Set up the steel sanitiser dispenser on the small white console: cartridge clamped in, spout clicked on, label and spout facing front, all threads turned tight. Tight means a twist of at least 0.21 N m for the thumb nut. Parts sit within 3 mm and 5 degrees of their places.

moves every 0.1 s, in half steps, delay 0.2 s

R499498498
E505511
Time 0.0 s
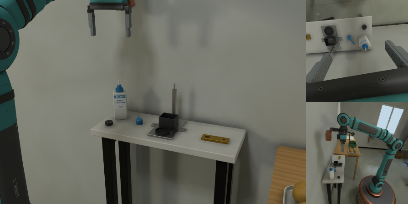C521 R464545517500600500404500527110

E516536
E531567
E541589
E542590
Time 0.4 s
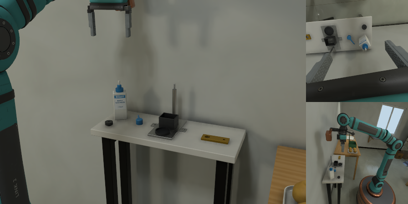C521 R464545517500600500404500527110

E532569
hold
hold
hold
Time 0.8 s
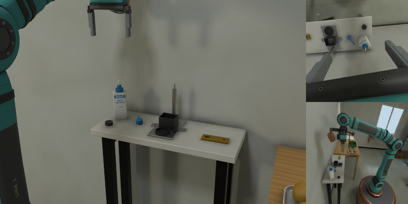C521 R464545517500600500404500527110

hold
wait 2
R498500499
R495512505502502499500
R494528514506502498487
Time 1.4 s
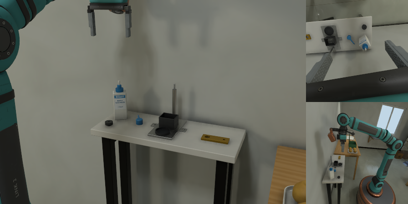C521 R464545517500600500404500527110

R494558531512506497500
R494586545517508495471
R499606559521512494500
R501612565523512493481
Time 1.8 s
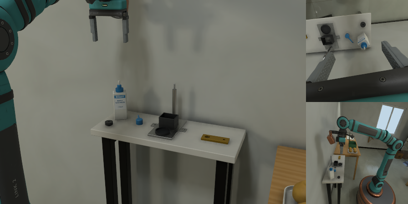C521 R463551521501600504404500529087

R506614568523512492500
R509612567521512493491
R512602560519510493500
R512586551515508494500
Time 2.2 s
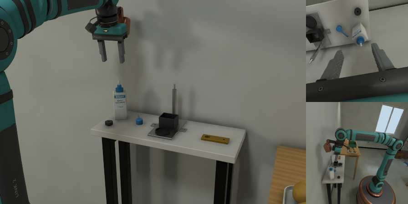C521 R464572533506598516407500536050

R510558535
R507532521
R504514509
hold
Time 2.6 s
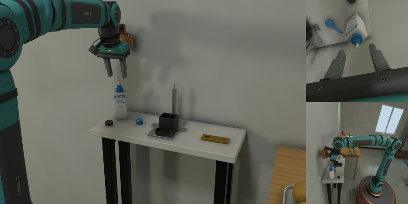C521 R466586541510597523408500540049

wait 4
R499496498
R498494496
hold
hold
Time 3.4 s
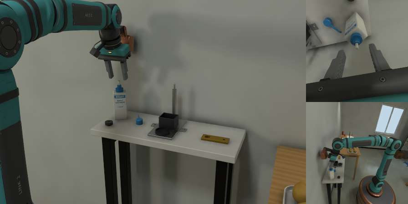C521 R466587542510597524408500540049

hold
R500510500
R502524504
R502542505
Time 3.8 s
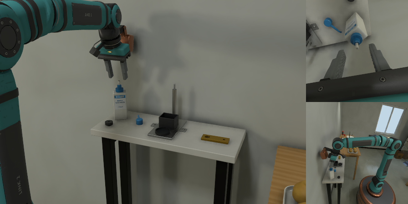C521 R466587542510597524408500540049

R502552505
R501550502
R500538500
R499522498
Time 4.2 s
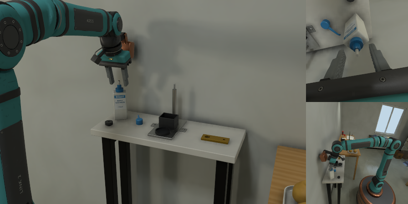C521 R466595543510597523408500540049

hold
hold
hold
R499498498499500498473
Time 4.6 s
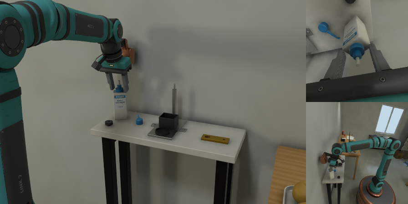C521 R466599543510597524408500540049

hold
hold
hold
hold
R501498497502500499492
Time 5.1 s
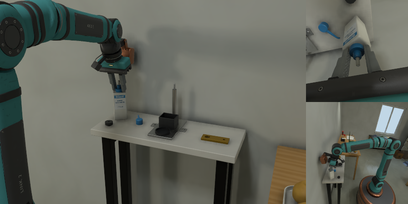C521 R466599543511597523408500540029

hold
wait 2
R499490498
R503478497500502500500
R520458487500510500500
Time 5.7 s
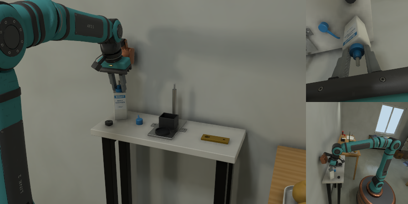C521 R466599543510597524408500540029

R543442474500518500500
R570438461500526500500
R588442452500532500500
R598452446500534500500
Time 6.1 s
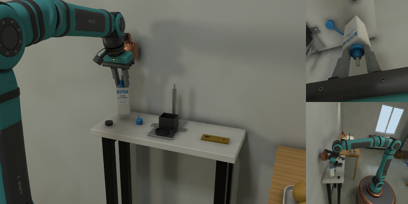C521 R471592541512597523411500546029

R602458444501536497500
R604466442500536497500
R605472443499536498500
R603482444500534500500
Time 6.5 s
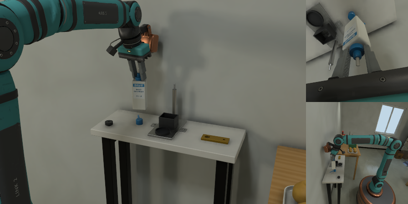C521 R488584532516597520423500564029

R597490447500530500500
R576504456501524499500
R555516468498516499500
R530520481
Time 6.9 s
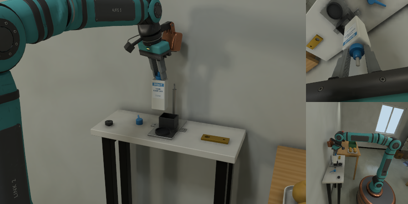C521 R506582522520597517437499578029

R513516492
hold
R497500498
hold
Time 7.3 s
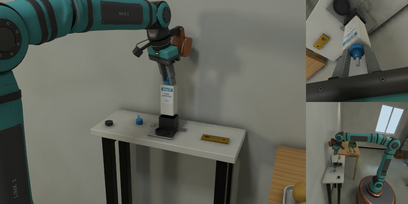C521 R512585519521597515442500581029

hold
hold
R498500499
R498502499
R498510499
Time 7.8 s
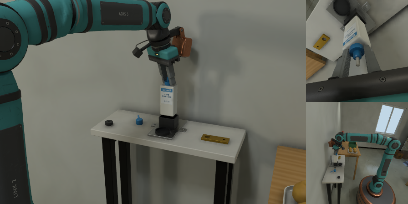C521 R512585519521597515441500581029

R498516499
R498528499
R498534499
R498540499
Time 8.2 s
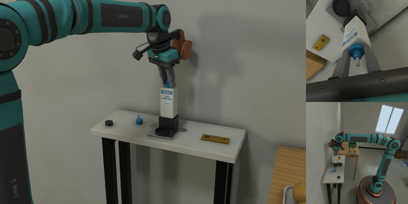C521 R512588519521597515441500581029

R498550499500500500500
R500552500
R500544500
R498534499
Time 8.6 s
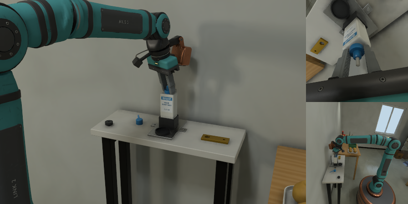C521 R512594519522596515441500581029

R498526499
R500520497
R500518497
R500510497
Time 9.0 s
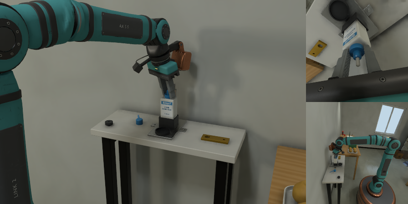C521 R512597519522596516442500581029

R498500499
R498498499
hold
hold
R497496498
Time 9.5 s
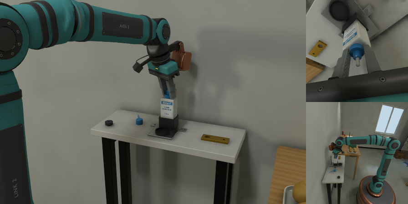C521 R512597519522596515442500581029

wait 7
R498496499500500500514
hold
hold
R498498499
hold
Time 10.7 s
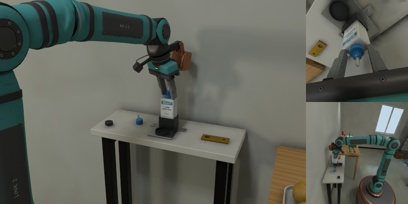C521 R512597519521596515442500581042

R498490499
R498474496
R507448490499494502500
R520422482496486505514
R545432469493476510500
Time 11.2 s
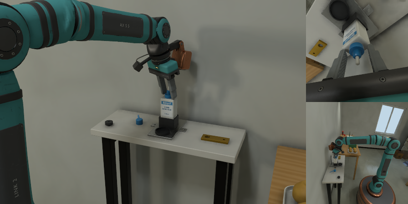C521 R512596519521597515442500581043

R571472451490470513514
R588522438487466513500
R592556436486464512512
R587574438487464510500
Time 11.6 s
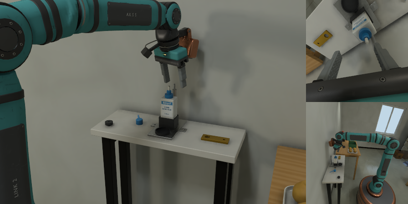C521 R517586516516598514434500575067

R581584441487464509515
R576592444486466508500
R572596449486468507506
R562594455489474505500
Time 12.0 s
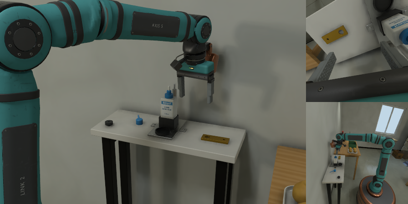C521 R535597504505599508417500556098

R551588463490480503500
R532568473494488501500
R518544485
R504520494500498500500
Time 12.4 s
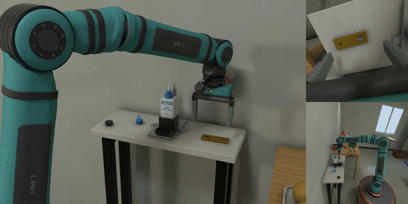C521 R547615496500600502409500541104

R499506498
hold
hold
hold
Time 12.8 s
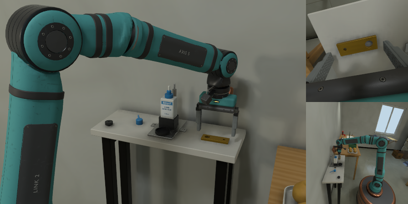C521 R549621494500600500408500539104

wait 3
R497496499
hold
hold
R497498499
R497510499
R497522499
R497530499
R497530499
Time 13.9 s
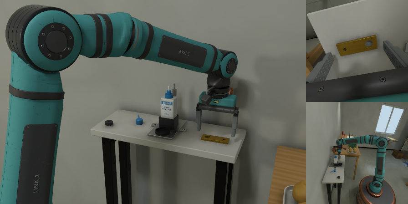C521 R549621494500600501408500539104

R497520499
R497510499
R497502499
hold
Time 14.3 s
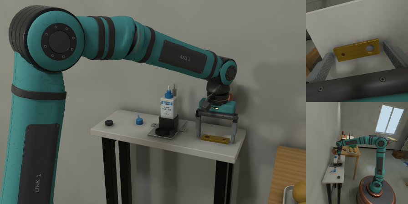C521 R549626494500600500408500539104

R497498499500498500480
hold
hold
hold
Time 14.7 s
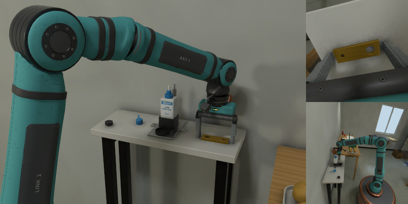C521 R549628494500600500408500539102

hold
R500496500499500498493
hold
R497496499
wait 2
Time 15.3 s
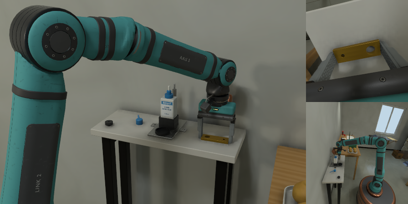C521 R549628494500600500407500538090

hold
R499488498
R496474500500496500500
R484446498500480500500
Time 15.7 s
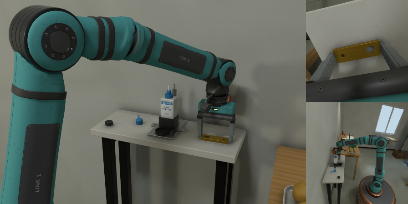C521 R549628494501600500407501538090

R470420501500460500500
R453400511500440500500
R441394525501424502500
R434402539500416502500
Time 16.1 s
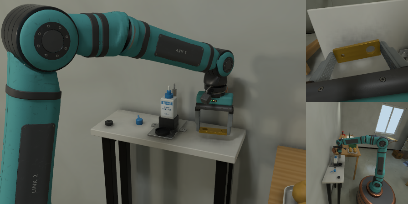C521 R547620494501600500404501528090

R431408548500412502500
R430416555500412500500
R428420558500410500500
R426426564500410500500
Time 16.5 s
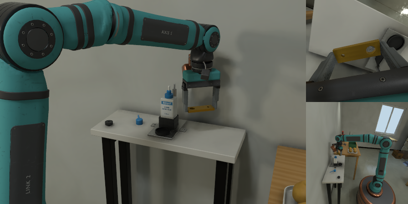C521 R536603500500600500402500479090

R425430569499412502500
R429442577499418502500
R435458576500426503500
R453486566501446502500
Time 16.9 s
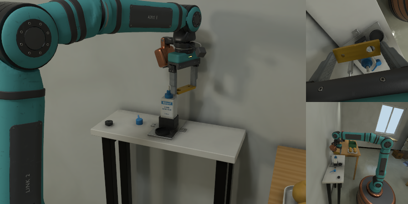C521 R522588513500600500433500426090

R473508550503468501500
R490518528
R494516511500496500500
hold
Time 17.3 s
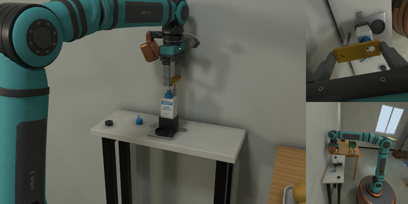C521 R515586524500600500459500409090

hold
R499498498
hold
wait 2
R497500497
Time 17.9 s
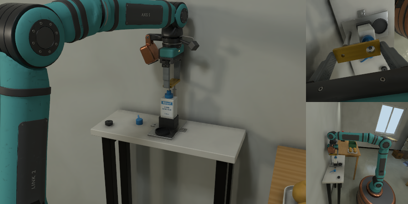C521 R515588525500600500459500409090

R497504497
R497508497
R497512499
R499516498
R499516498
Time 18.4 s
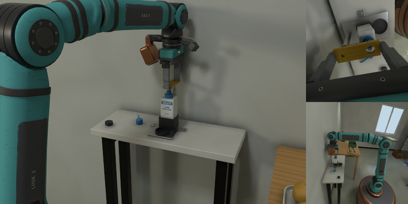C521 R514589525500600500459500409090

R499516498
R497516499
R497514499
R497510499
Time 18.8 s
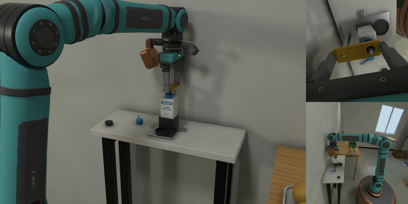C521 R515592525500600500459500409090

R497506499
hold
hold
R499500498499500498510
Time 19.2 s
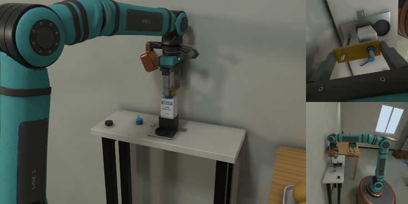C521 R514595525500600500459499409090

hold
hold
R497496499
R497494499
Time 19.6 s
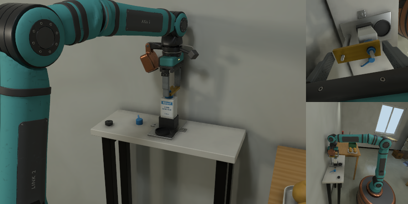C521 R515596525500600499459500409100

R497480499
R492466497503502503500
R463454495509510516500
R427458493516520530486
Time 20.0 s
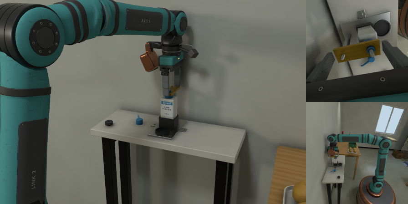C521 R514595525500600499459500409100

R394484490523528540500
R376516491527532544480
R371542491531532547500
R373556494535532547489
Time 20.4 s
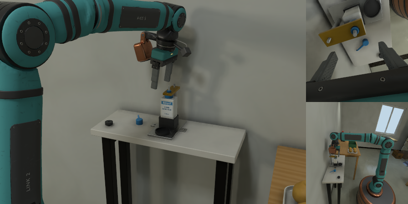C521 R502589524484598511448501414076

R377564497536532543500
R382568499538532541488
R387572501536532538500
R395576501536530535494
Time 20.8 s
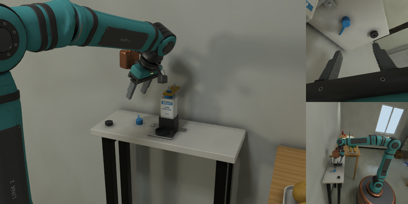C521 R480599524463586535432501426053

R410574503530524526500
R428568504524518518500
R452550505514510511500
R474532505
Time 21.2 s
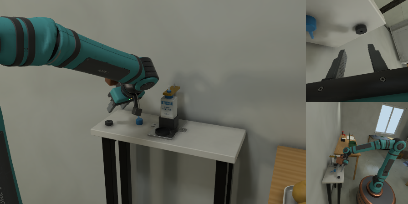C521 R462612524456569558421500439045

R489514502
hold
hold
hold
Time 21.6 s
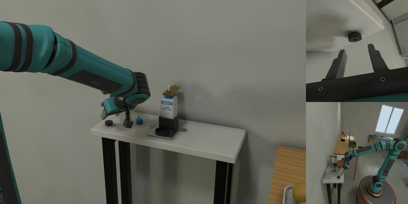C521 R457618525455564562419500441045

hold
hold
hold
R501500498
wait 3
R496502502500502500500
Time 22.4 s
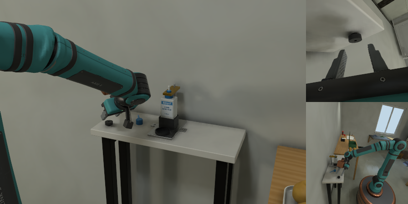C521 R458618525455564562419500441045

R492510507
R489522512500504500500
R490530515
R490530510
R494524505
